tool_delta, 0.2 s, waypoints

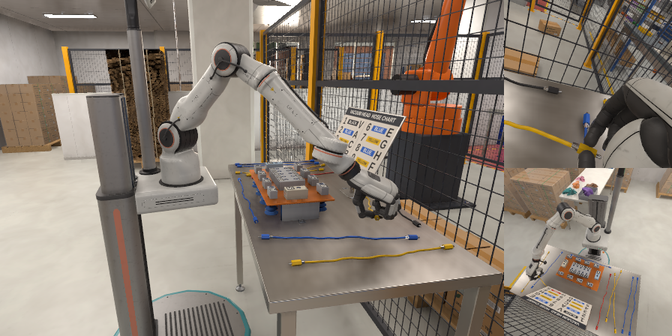R 390 427 867, 14 98 16, 96 -10 -25, 0, tips 25 51 154, 26 80 157, 9 62 99, -14 58 88, -30 56 80. Base. Camera 1368, 0 28 96, 100 1 0

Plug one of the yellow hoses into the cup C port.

R468473491500497509500t501507497i502492496m500500499r500500500l500500499 B500500500
